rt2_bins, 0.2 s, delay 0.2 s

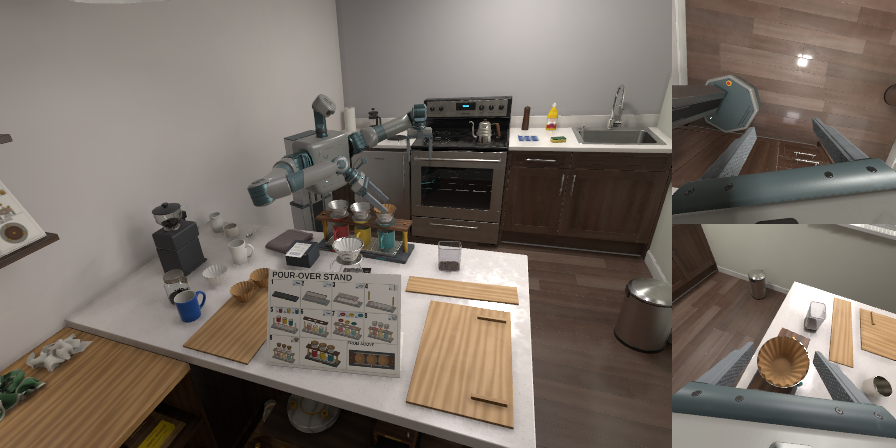R 637 -188 241, 55 43 -72, 62 -79 0, 110. L 401 401 247, 0 0 -100, 75 66 0, 104. Base. Camera 1628 -1341 923, -67 59 -45, 69 72 -10

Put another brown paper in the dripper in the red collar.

0 112 93 127 120 137 133 35 128 128 128 128 128 128 47 128 128 128
